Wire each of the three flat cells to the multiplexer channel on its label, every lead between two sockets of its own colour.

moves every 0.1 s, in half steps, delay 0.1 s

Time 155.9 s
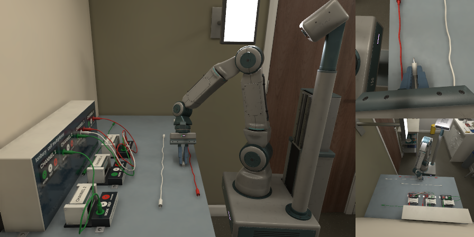C519 R506633486504588453400499491011e566522490

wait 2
R500498500
R500496500
R496484502
R490468502
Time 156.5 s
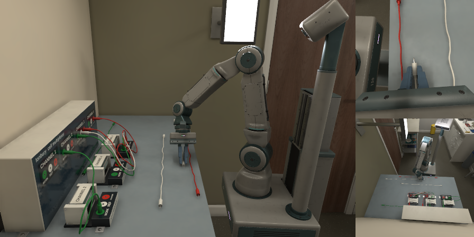C519 R506632486504588453400499491011e566522490

R486454502
R486450502
R492466502
hold
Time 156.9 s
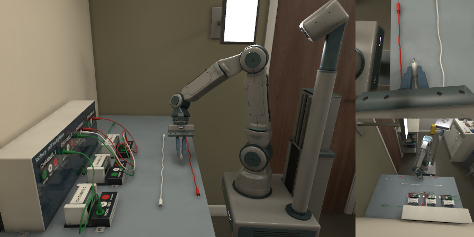C519 R503623487504588453400499491011e569522488

hold
hold
hold
R494482502500510500500
R484464505500520500500
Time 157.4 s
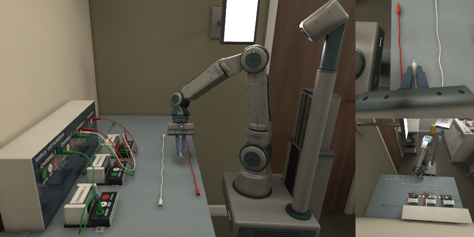C519 R503622487503588453400499492011e570522487

R464456509500526500500
R444458516500532500500
R433462518500534500500
R429464520500536500500
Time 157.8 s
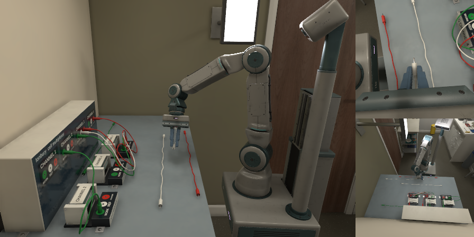C519 R494613490494588454401500513011e572522486

R425466521500538500500
R425466523500538500500
R427464522500536502500
R429460522500536502500
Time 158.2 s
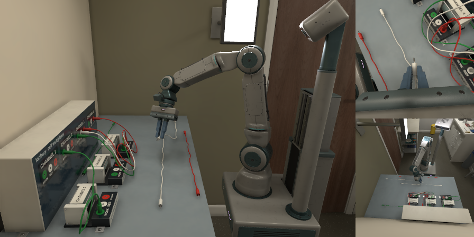C519 R480606493483588456407500537011e567522489

R431458520500538500500
R431458520500538500500
R431458522500536500500
R431456522500536502500
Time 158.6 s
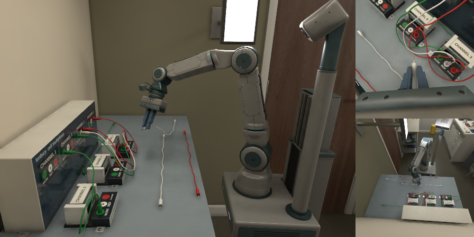C519 R463596499471588464423500563011e562523491

R431458522500538502500
R431462524500538500500
R427470526500538500500
R425474527500538500500
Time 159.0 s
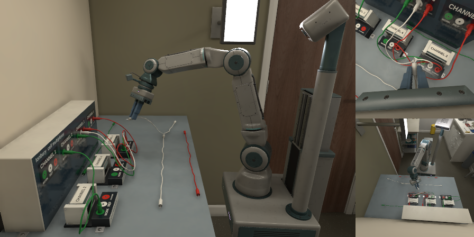C519 R448588504462589473443500582011e556525493

R423482525500536500500
R421490525500536502500
R421504523500538502500
R425514521500538500500
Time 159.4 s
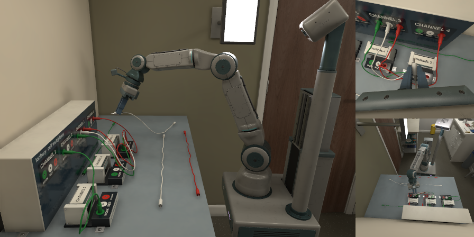C519 R431585510456588484467500594011e544529495

R426528514500534500500
R432538510500530502500
R448540504500522502500
R462536501502514500500
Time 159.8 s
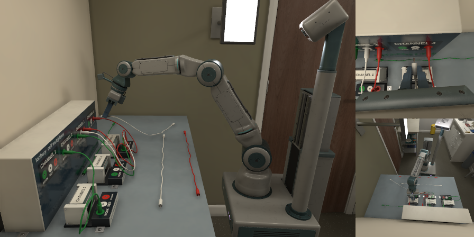C519 R418590512454589494489501599011e531536495

R480522501
R494508500
hold
hold
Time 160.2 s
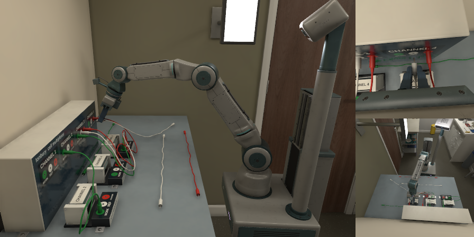C519 R412595513454589498495500600011e526539494

hold
R500500500
R496502500
R492504498
R490502498
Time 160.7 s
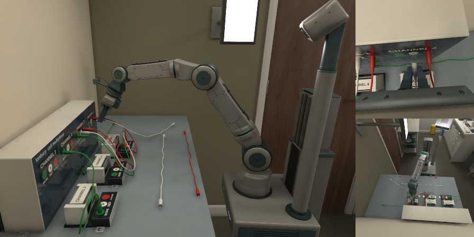C519 R412595513454589498495500600011e526540494

R490500498
R488500500
R488500500
R488500500
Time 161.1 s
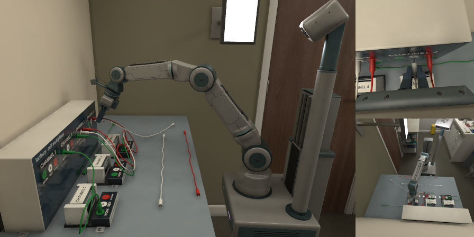C519 R410596512454589498495500600011e523541494

R488500498
R488500498
R486500498
R486500498
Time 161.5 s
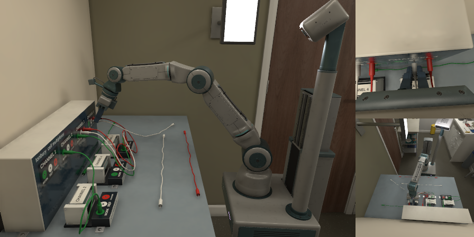C519 R408596512454589498495500600011e521543495

R482500499
R480500499
R478500499
R478500499500500502500
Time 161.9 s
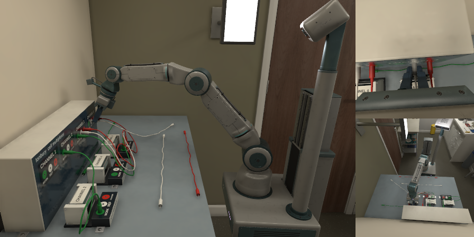C519 R406596512455589498495500600011e519545495

R474500499
R496504500500500502500
hold
R500504500
